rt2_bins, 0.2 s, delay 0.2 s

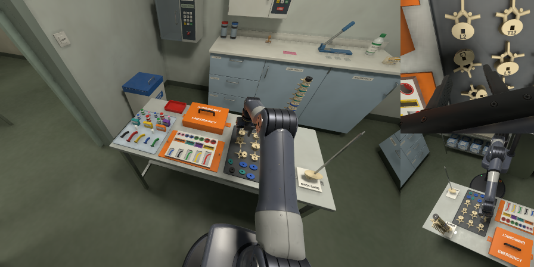R 685 110 91, -1 0 -100, 22 -98 0, 58. Base. Head 17 48. Camera 18 177 787, 64 20 -74, 29 -96 0

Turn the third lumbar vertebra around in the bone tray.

0 129 128 127 128 127 129 120 128 128 128 128 128
